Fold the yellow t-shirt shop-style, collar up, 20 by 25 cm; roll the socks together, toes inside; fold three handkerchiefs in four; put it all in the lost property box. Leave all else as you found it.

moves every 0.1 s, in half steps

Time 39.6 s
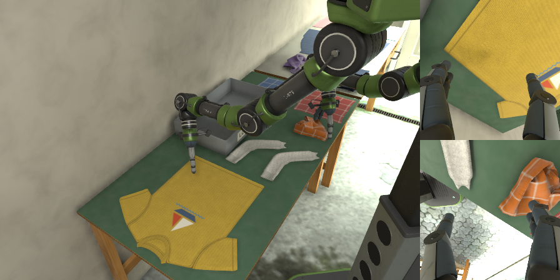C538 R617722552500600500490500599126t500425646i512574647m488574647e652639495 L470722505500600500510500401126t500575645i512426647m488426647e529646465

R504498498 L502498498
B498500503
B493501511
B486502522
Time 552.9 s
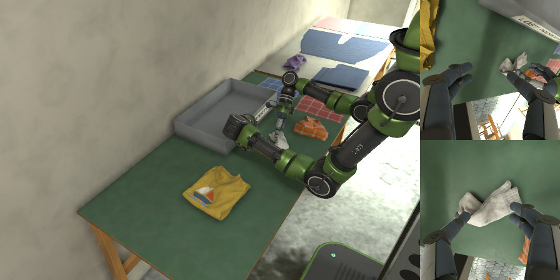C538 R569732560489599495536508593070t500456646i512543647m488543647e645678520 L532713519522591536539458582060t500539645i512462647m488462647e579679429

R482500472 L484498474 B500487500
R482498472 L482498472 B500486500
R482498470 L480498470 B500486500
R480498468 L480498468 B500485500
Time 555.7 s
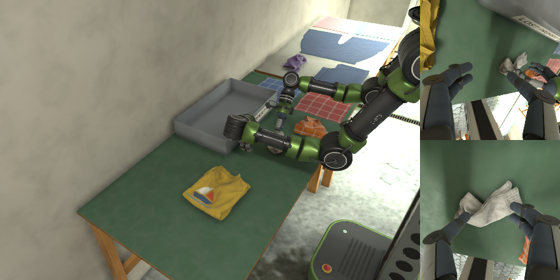C538 R568733560489599495536508593070t500456646i512543647m488543647e661677547 L532713518522591536539458582060t500539645i512462647m488462647e594677456

R490498483 L490498483 B500493500
R492498485 L492498485 B500494500
R494500487 L494500487 B500495500
R496498488 L497498490 B500496500
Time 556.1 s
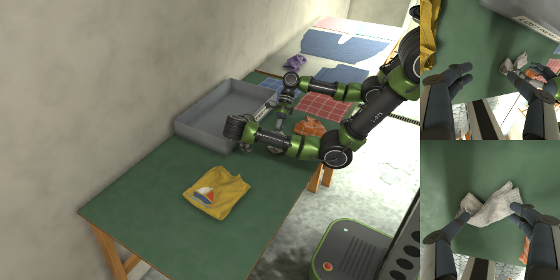C538 R568732560489599495536508593070t500456646i512543647m488543647e662677548 L531713518522591536539458582060t500539645i512462647m488462647e595676458

L499498494 B500497500
R499498496 L499498496
hold
hold
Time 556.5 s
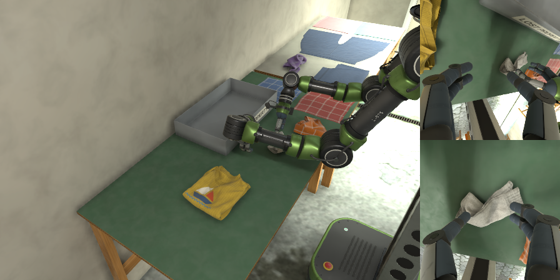C538 R568732560489599495536508593070t500456646i512543647m488543647e662677549 L531713518522591536539458582060t500539645i512462647m488462647e595676458

R504492487502494498500 L502498500
R507486477503488494500
R508480469505482491500
R508478467505480491500
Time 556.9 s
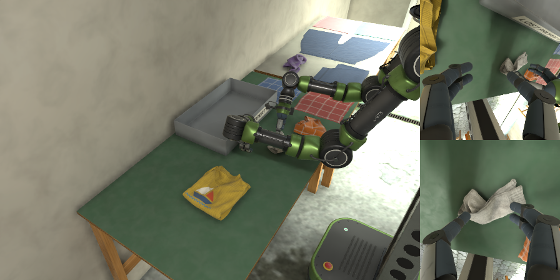C538 R568731557491600496531506595070t500456646i512543647m488543647e661676548 L531713518522591536539458582060t500539645i512462647m488462647e595676458

R508478465505480491500
R508478465505480491500
R507480463505480489500
R508480465505482491500
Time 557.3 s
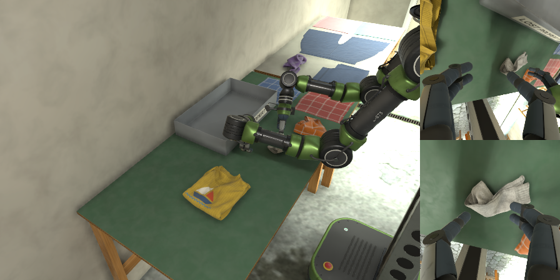C538 R569728551497600499521502598070t500456646i512543647m488543647e659675546 L531713518522591536539458582060t500539645i512462647m488462647e595676458

R507486475503486494500
hold
R503496496
hold
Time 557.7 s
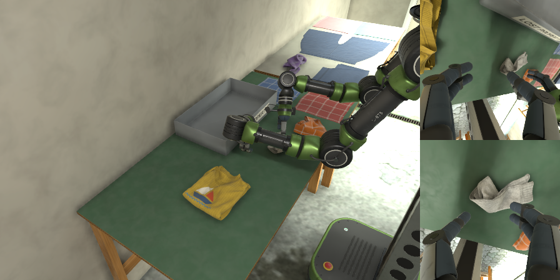C538 R570726548500600500515500599070t500456646i512543647m488543647e657675545 L531713518522591536539458582060t500539645i512462647m488462647e595676458

hold
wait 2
R504498503
hold
hold
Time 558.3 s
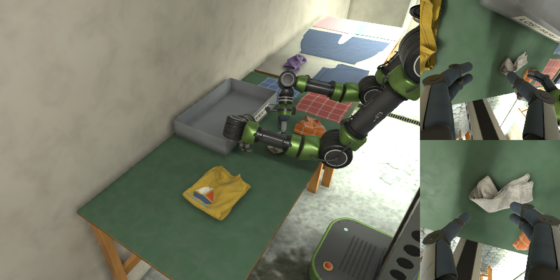C538 R570726548500600500515500599070t500456646i512543647m488543647e657675545 L531713518522591536539458582060t500539645i512462647m488462647e595676458

hold
hold
R508500513500514500500t500504500i500496500m500496500 L509500509500506500500t500496500i500504500m500504500
R513500524500526500500t500512500i500488500m500488500 L516500516500512502500t500495500i500505500m500505500
R517500536500536500500i500488500 L521502523500518502500i500505500m500505500
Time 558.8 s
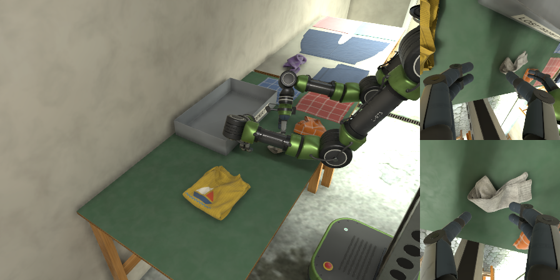C538 R571726549500600500520500598062t500460646i512539647m488539647e658675546 L532713519523591536541458581055t500536645i512464647m488464647e595676459

R517502538500538500500t500512500i500488500m500488500 L524504527500520502500t500495500i500505500m500505500
R515502538500538500500t500512500i500488500m500488500 L524506529500522502500t500495500i500505500m500505500
R513504537500538500500t500504499i500497499m500497499 L524510529500520502500i500505500m500505500
R511504535500540500500t500503500i500497500m500497500 L524514527500520502500t500496500i500505500m500505500
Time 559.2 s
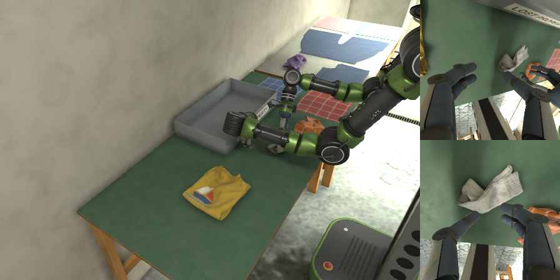C538 R573727555500600500538500593037t500473646i512527647m488527647e663677547 L535714523525591533550458576046t500532645i512469647m488469647e593675461

R510504531500540500500t500503499i500498499m500498499 L524516527500520502500t500495500i500505500m500506500
R510504529502540500500t500508498i500495499m500494499 L526518527500520502500i500505500m500506500
R508506527502540500500t500501500i500500501m500499500 L526518529500522502500t500496500i500505500m500506500
R505506526502538500500t500503500i500497500m500497500 L526520527500520502500t500496500i500505500m500506500
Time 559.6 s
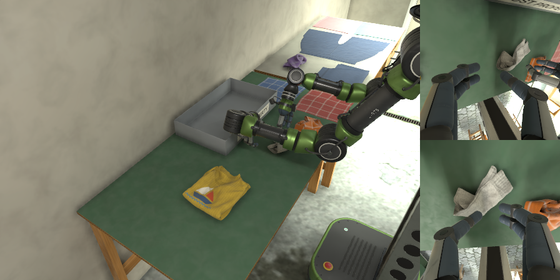C538 R574728561501600500560500580028t500478644i512523646m488523646e666679547 L539717527529591530560459569034t500526645i512475647m488476647e593674464

R503506522500538500500t500498501i500499501m500499501 L526520529500520502500t500496500i500505500m500506500
R501506520500538502500t500502500i500498500m500498500 L528524527502520502500t500496500i500505500m500506500
R498508518500540502500t500499500m500500501 L528524529502520502500t500496500i500505500m500506500
R496510519500540502500m500501500 L528526529500520502500t500496500i500505500m500506500
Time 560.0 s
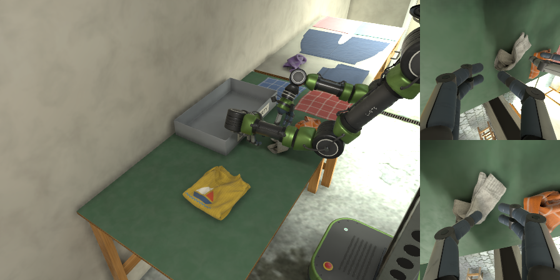C538 R574729564500600500574500567028t500478645i512523647m488522647e669679546 L543721531531591527566459562024t500522645i512480647m488482647e592673467

R494512519500540500500m500501500 L526526529500520502500t500496501i500505500m500506500
R494512519500538500500 L528528529500522500500t500496501i500505500m500506500
R494514517500538500500 L528528529500520500500t500495500i500505500m500506500
R494516515502538500500 L528532531500514502500t500494500i500505500m500506500
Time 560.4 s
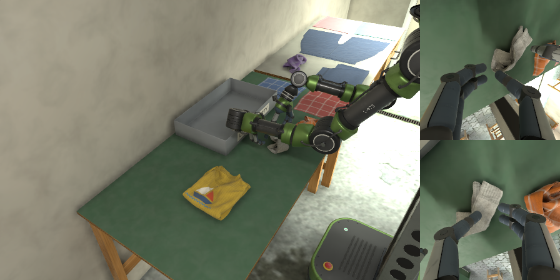C538 R573731567500600500588500547029t500477645i512523647m488523647e670680546 L548726537534591523574459553012t500517646i512486647m488489647e590671471

R494518513502540500500 L530538530t500494500i500505500m500506500
R496520513502540502500m500499500 L534546532t500494500i500506500m500505500
R497520510500540502500 L534550530t500494500i500506500
R497522508500538502500 L532552528500500500500t500494500i500505500
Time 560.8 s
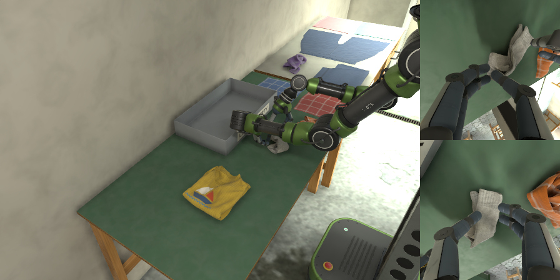C538 R572734569500600500596500529029t500477645i512523647m488523647e671680545 L552732541534591522576460551000t500510646i512491647m488495647e591671474

R497524506500536500500 L527550525t500497499i500502499m500503499
R498530502500526500500 L525546521t500493496i500505497m500506497
R500534500 L522540517t500492496i500506497m500507497
R502538500 L518534512t500488494i500510496m500509495
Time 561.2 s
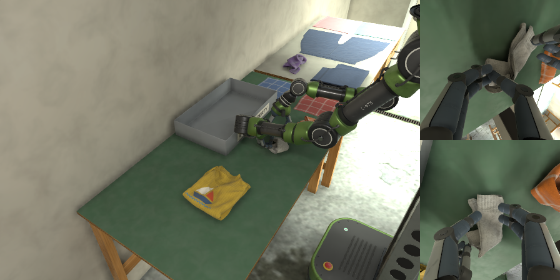C538 R571739570500600500599500510029t500477645i512523647m488522647e671680545 L557741546534591522576459550000t500505644i512496645m488497646e591670476

R502538500 L515530506t500495498i500504499m500504498
R502534500 L510528503t500492497i500506498m500510497
R502528500 L508524501t500490495i500508497m500511496
R502518500 L504516499
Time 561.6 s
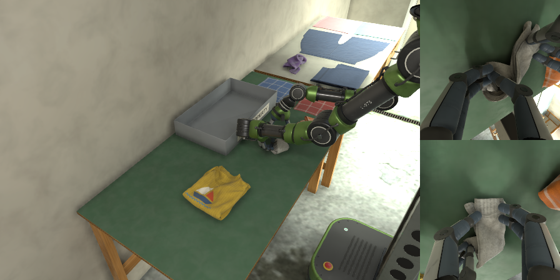C538 R571745570500600500600500510029t500477645i512523647m488522647e670680545 L558746547534591522576459551000t500504644i512497646m488500646e591669478

hold
Rt500499501
Rm500501500
hold
Rt500498501 Li500506497
Rt500503501i500495500m500495500
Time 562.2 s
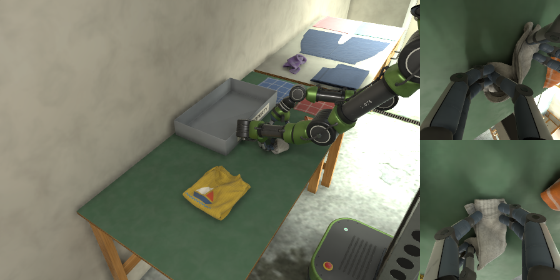C538 R571746570500600500600500509028t500478645i512523647m488523647e670680545 L558746547534591523576459550000t500505644i512499645m488501645e590669478

R504504499
Rt500504500i500495500
Rt500505500i500495500m500495500
Rt500505500i500495500m500495500
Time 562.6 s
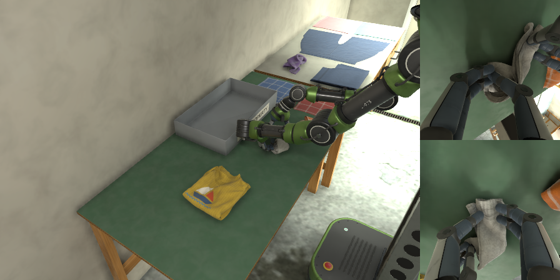C538 R571745570499600500600501510019t500481645i512517647m488518647e670680545 L558746547534591523576459550000t500505644i512499645m488501645e590669478

Rt500504500i500495500m500495500
Rt500504500i500495500m500495500
Rt500504500i500495500m500495500
Rt500504500i500495500m500495500
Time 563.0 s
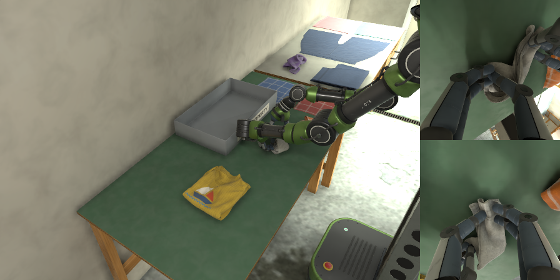C538 R571746570499600500600501510009t500486645i512512647m488513647e670680545 L558746547534591523576459550000t500505644i512499645m488501645e590669478

Rt500504501i500495500m500494500
Rt500504501i500494500m500494500
Rt500499500i500494499m500494499
Ri500494500m500493499
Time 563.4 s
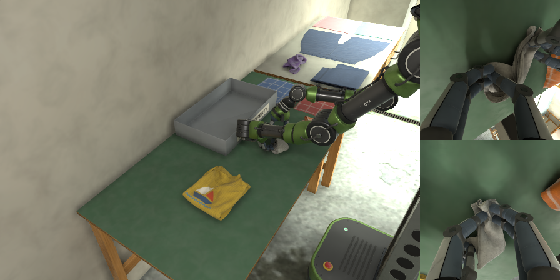C538 R571745570500600500600501510003t500487646i512506647m488508648e670680545 L558746547534591523576459550000t500505644i512499645m488501645e590669478

Ri500494499m500492499
Ri500494499
Rt500503499i500497498m500497498
Rt500507497i500495497m500494496
Rt500512496i500492496m500491495
Rt500512496i500491496
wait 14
R506496497500500502500
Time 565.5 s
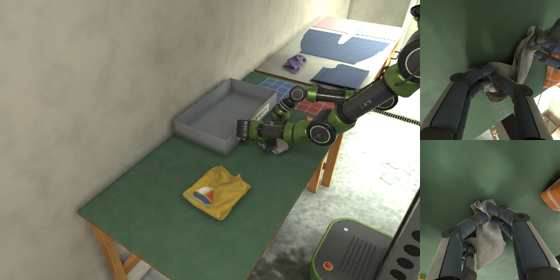C538 R571746570500600500600500510000t500487645i512503647m488505647e670680545 L558746547534591523576459550000t500505644i512499645m488501645e590669478

R506488497499498506500
R507478495499498510500
R505470493500496512500
R504462487498496516500
